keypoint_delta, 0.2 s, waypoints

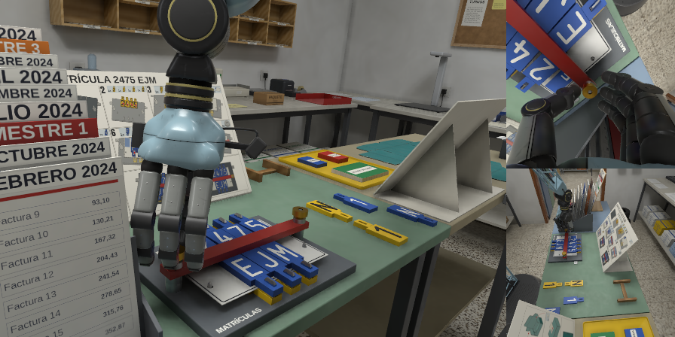R -80 252 470, -3 99 -14, 1 -14 -99, 33, tips 0 -29 176, 30 27 178, 0 27 178, -30 26 178. Base. Camera 335, 3 29 96, 100 -9 0

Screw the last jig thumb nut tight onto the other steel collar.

R493501499492499492534501511t500503500i500498500m500497500r500497500 B500500500
